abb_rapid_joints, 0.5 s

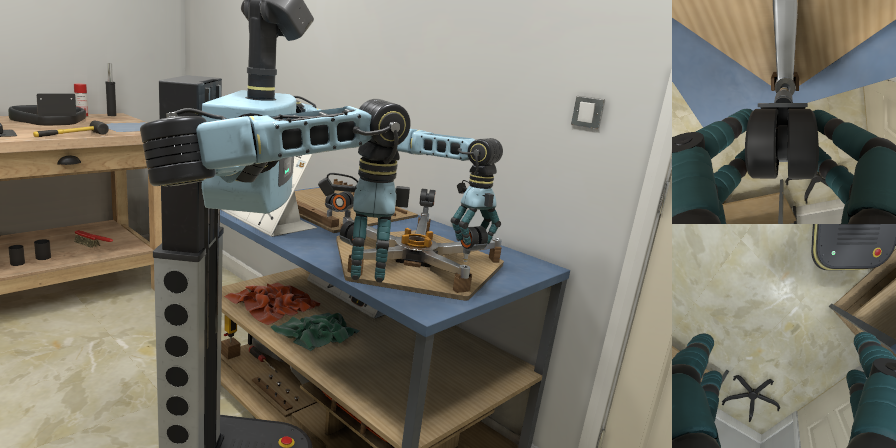R joints 57 105 -41 126 106 -98 -64, 324 -402 1059, 0 0 -100, 0 100 0, 112, tips 19 -66 131, 19 66 131, -19 66 131, -19 -66 131. L joints 80 22 -78 62 -100 91 65, 591 136 936, 1 -5 -100, 90 44 -1, 42, tips 18 28 130, 19 -30 131, -19 -30 131, -19 29 131. Torso joints 695. Base. Camera 317 -1283 1398, -6 95 -31, 99 8 7
T_ROB_R: MoveAbsJ [56.6,104.7,-41.3,125.7,106.1,-98.1,-64.4], vmax, fine, tool0;
T_ROB_R: g_MoveTo 111.7;
T_ROB_R: Set_thumb [18.6,-65.9,131.1];
T_ROB_R: Set_index [18.6,65.7,131.2];
T_ROB_R: Set_middle [-18.6,65.7,131.2];
T_ROB_R: Set_ring [-18.6,-65.7,131.2];
T_ROB_L: MoveAbsJ [80.2,22.4,-77.5,62.3,-100.3,90.9,64.8], vmax, fine, tool0;
T_ROB_L: g_MoveTo 42.0;
T_ROB_L: Set_thumb [18.5,27.8,130.2];
T_ROB_L: Set_index [18.6,-30.4,130.9];
T_ROB_L: Set_middle [-18.6,-29.6,131.0];
T_ROB_L: Set_ring [-18.6,28.6,130.7];
Set_torso [695.3];
Set_base [0.0,0.0,0.0];

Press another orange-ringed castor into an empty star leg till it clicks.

T_ROB_L: MoveAbsJ [78.9,22.1,-77.9,60.9,-100.6,89.4,63.9], vmax, fine, tool0;
T_ROB_L: g_MoveTo 27.4;
T_ROB_L: Set_thumb [18.6,-1.5,118.9];
T_ROB_L: Set_index [18.6,13.1,109.5];
T_ROB_L: Set_middle [-18.6,14.0,109.4];
T_ROB_L: Set_ring [-18.6,-13.6,109.2];
